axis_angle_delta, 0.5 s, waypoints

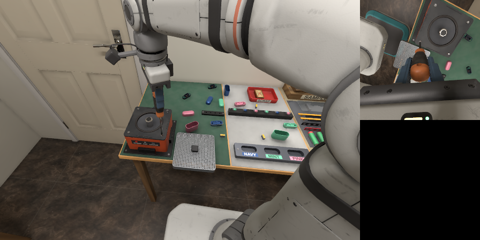R 350 275 268, -1 0 -100, 87 49 -1, 31. Base. Head 8 48. Camera 1 161 579, 66 9 -74, 14 -99 0

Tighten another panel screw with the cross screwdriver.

position: 0.2 0.2 0.7; rotation: 0.00 -0.01 1.00 41.9; gripper: 2.2
base: 0.0 0.0 0.0
